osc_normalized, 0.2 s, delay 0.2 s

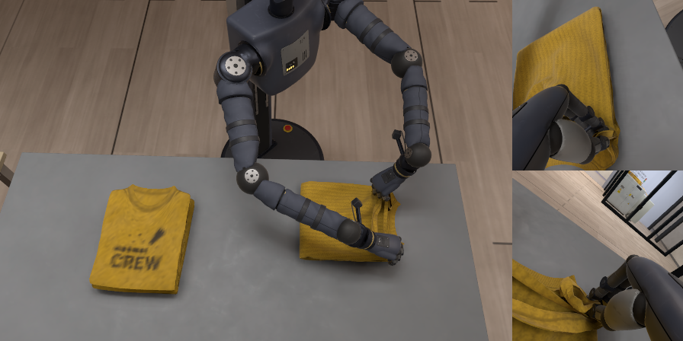R 736 -191 845, 20 17 -96, 75 61 26, 0, tips 14 41 125, 23 51 126, 3 51 125, -13 47 122, -28 49 110. L 582 -37 847, 10 22 -97, 42 87 24, 0, tips 14 -38 125, 21 -52 126, 4 -51 125, -12 -47 122, -28 -49 109. Base. Camera 802 -753 2179, -37 30 -88, 68 73 -4

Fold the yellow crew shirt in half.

[-0.006, -0.011, -0.002, 0.000, 0.000, 0.000, 1.00, 0.000, 0.000, 0.000, 0.000, 0.000, 0.000, 0.000, 0.000, 0.000, 0.000, 0.000, 0.000, 0.000, 0.000, 0.000, -0.006, -0.011, 0.000, 0.000, 0.000, 0.000, 1.00, 0.000, 0.000, 0.000, 0.000, 0.000, 0.000, 0.000, 0.000, 0.000, 0.000, 0.000, 0.000, 0.000, 0.000, 0.000, 0.000, 0.000, 0.000]
